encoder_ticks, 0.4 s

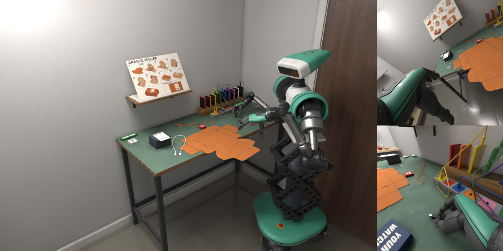R joints 0 19 58 97 64 -92 -14, 352 -502 864, 18 59 -79, 96 -29 0, 0, tips 16 39 123, 17 58 124, 7 44 65, -10 41 58, -21 41 52. L joints 7 48 45 132 85 -96 -6, 370 341 1129, 24 -13 -96, -84 46 -27, 96, tips 15 12 123, 21 -106 124, 4 -106 125, -13 -107 122, -28 -104 102. Torso joints 273. Base. Camera 599 1632 1763, 7 -91 -42, -100 -6 -4
2052,2262,2703,3154,2776,1003,1894,0,16,39,123,17,58,124,7,44,65,-10,41,58,-21,41,52,2131,2591,2555,3552,3015,951,1976,96,15,12,123,21,-106,124,4,-106,125,-13,-107,122,-28,-104,102,273,0,0,2048

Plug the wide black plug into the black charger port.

2052,2279,2712,3194,2785,978,1922,0,18,55,117,19,42,118,7,45,63,-11,42,57,-21,41,52,2131,2591,2556,3552,3016,951,1976,96,15,12,123,21,-106,124,4,-106,125,-13,-107,122,-28,-104,102,273,0,0,2048
